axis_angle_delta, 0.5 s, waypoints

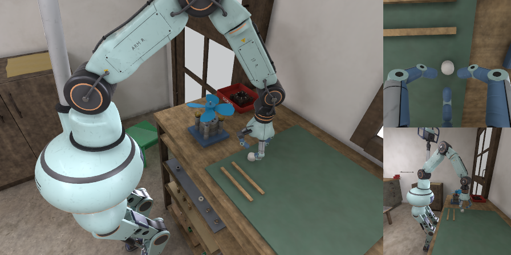R 432 -241 49, 0 0 -100, 53 85 0, 42, tips 0 -29 133, 25 15 133, -25 14 133. Base. Camera -101 -642 666, 42 65 -63, 85 -53 1

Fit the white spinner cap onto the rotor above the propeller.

position: -0.7 0.3 -3.4; rotation: -0.86 -0.51 0.01 0.1; gripper: 4.2; thumb: 0.0 0.0 0.0; index: 0.0 0.0 0.0; middle: 0.0 0.0 0.0
